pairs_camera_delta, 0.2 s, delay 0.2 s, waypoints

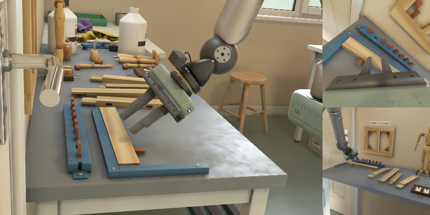R -61 28 788, -80 60 -1, -56 -74 38, 28. Camera 1121, 9 -94 -32

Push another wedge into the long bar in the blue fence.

position x=-32 y=-18 z=+26 rotation rx=+38.3 ry=-28.2 rz=-4.8
